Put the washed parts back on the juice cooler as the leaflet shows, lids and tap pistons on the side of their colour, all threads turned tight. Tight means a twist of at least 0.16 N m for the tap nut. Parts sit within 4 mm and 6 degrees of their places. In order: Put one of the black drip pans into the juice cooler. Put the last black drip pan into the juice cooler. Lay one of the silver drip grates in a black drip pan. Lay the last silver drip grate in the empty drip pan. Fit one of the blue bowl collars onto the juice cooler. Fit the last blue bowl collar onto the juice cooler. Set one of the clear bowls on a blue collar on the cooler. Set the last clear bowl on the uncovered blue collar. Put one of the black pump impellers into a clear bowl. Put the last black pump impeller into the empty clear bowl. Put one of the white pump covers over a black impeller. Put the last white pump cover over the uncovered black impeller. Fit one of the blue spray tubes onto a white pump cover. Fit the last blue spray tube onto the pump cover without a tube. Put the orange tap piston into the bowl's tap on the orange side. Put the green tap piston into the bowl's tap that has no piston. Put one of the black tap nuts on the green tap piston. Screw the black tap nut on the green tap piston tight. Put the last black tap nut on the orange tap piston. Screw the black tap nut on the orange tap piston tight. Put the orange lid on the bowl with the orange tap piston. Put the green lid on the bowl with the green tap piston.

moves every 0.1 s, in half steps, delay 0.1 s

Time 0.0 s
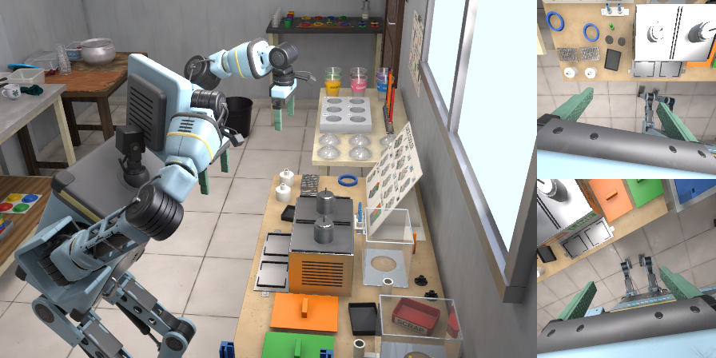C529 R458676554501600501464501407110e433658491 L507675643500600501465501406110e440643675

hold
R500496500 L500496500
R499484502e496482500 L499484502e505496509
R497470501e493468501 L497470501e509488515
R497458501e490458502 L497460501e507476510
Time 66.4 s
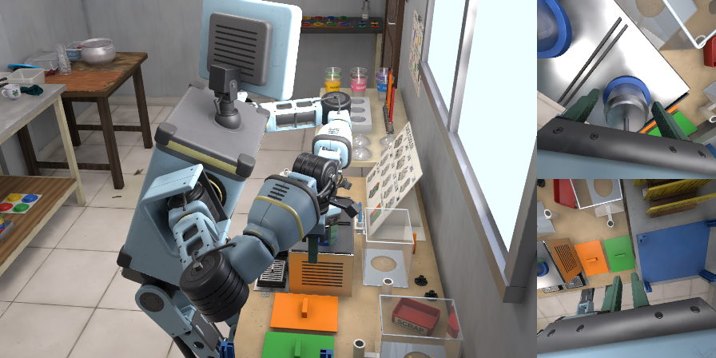C529 R519688486501600499493499400017e472659431 L533734574500600499538499408092e548667649

R556562536500454500500 L505416519502504501500
R558564537500454500500 L510430546502508501500
R560564537501454498500 L518446569500512500500e476470575
R559564539501454498500 L519456585500514500500
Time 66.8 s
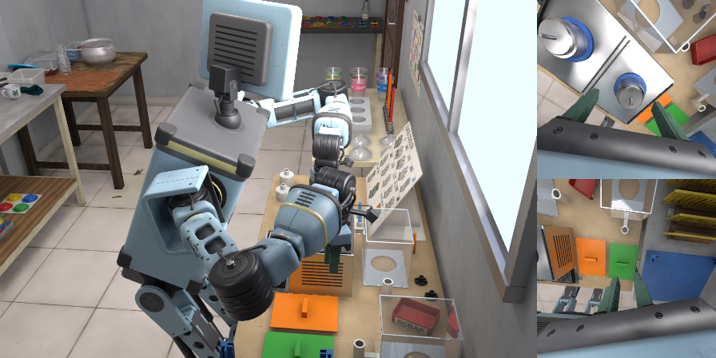C529 R531701493501600499525499403024e484662435 L534717579500600500536500407092e546658655

R559564539500454500500e557516530 L520458592500516500500
R560564537500454500500 L522460593500516500500
R558564537501454498500 L522462593502516501500
R556564536501454498500 L520464594502516501500
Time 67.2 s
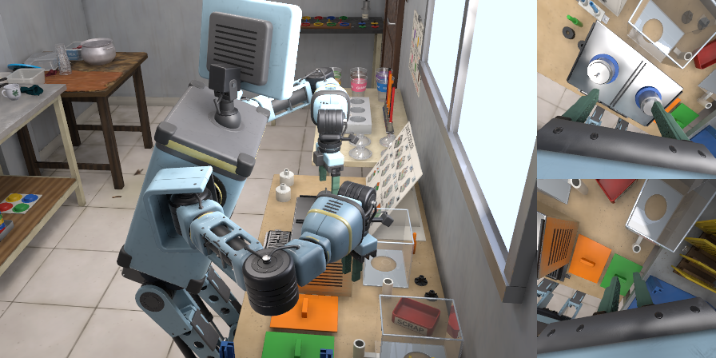C529 R545715502501600500557499418024e497666442 L539708599501600499524499403092e537655676

R551556533501458498500 L520460592502516501500
R541544527500468500500 L522460593500516500500
R528528517500480500500 L522462593500516500500
R512512507 L521462595503516499500e443504556
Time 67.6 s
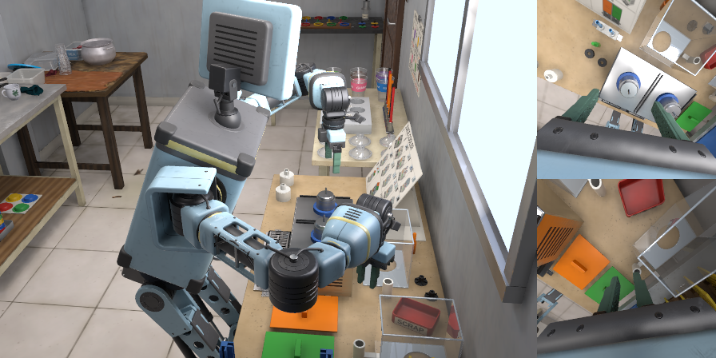C529 R556727510500600500580500439024e507672450 L543699619500600499512499401092e524656693

R502502501501498498500 L520460592503516499500e440500548
Re499494497 L521460590500516500500
L522462593502516501500
L521460595503516499500
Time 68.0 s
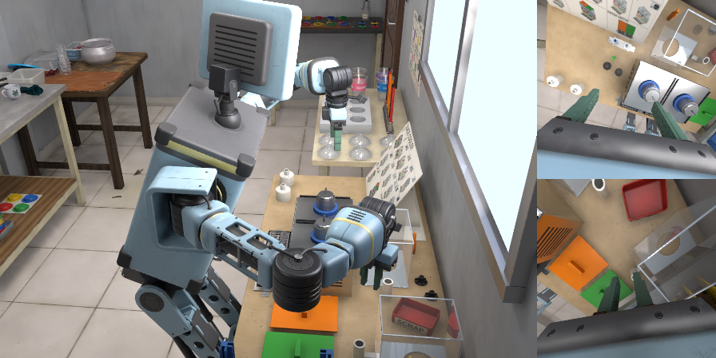C529 R557729511501600501582500443024e508672451 L548690640500600499500499400092e511657704

L520466583501514498500
L517472566500512500500
L509480543502508501500
L505492518
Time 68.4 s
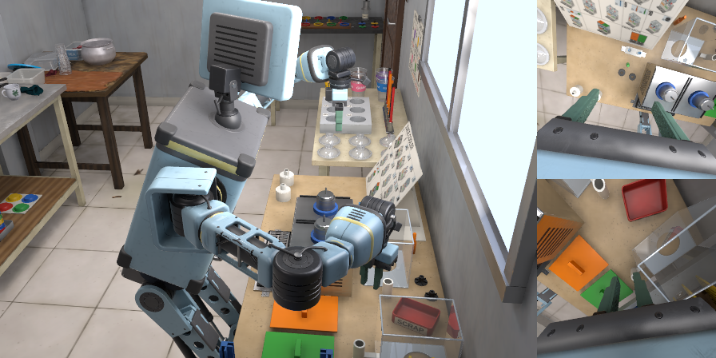C529 R557729511501600501582499443024e508672450 L552683658501600499489499401092e503659709

hold
hold
hold
B499501504
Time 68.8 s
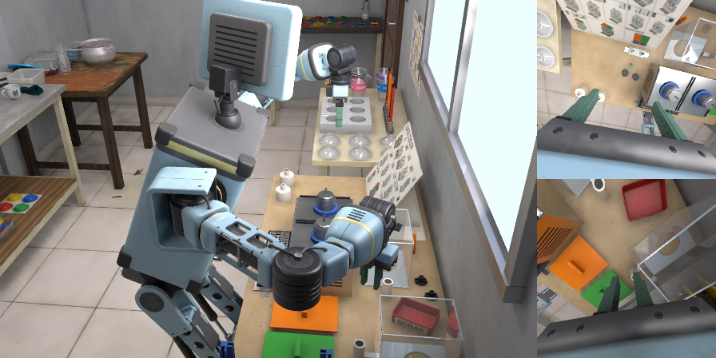C529 R557729510501600501582499443024e508672450 L552682661500600500488500401092e503659709

B498503514
B497507528
B496510543
B495512555
